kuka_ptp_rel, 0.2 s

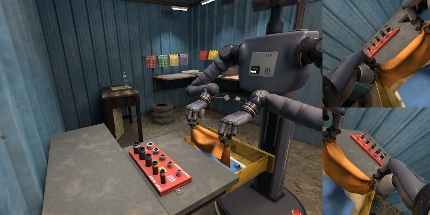R joints 27 40 -59 132 -4 -79 59, 463 -110 867, 32 -1 -95, 94 17 31, 0, tips 16 30 123, 23 44 124, 5 42 123, -10 42 56, -22 41 51. L joints 34 37 -68 130 -4 -82 64, 456 78 865, 31 0 -95, -93 19 -30, 0, tips 17 -40 123, 25 -53 125, 5 -53 124, -10 -43 56, -22 -42 51. Torso joints 684. Base. Camera 975 490 1207, -47 -83 -29, -86 51 -5

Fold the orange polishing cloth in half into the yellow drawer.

R: PTP_REL {A1 -1.29, A2 0.01, A3 -0.52, A4 -2.25, A5 -3.04, A6 3.32, A7 1.14}
L: PTP_REL {A1 -1.16, A2 0.06, A3 -0.61, A4 -2.24, A5 -2.72, A6 2.93, A7 0.88}
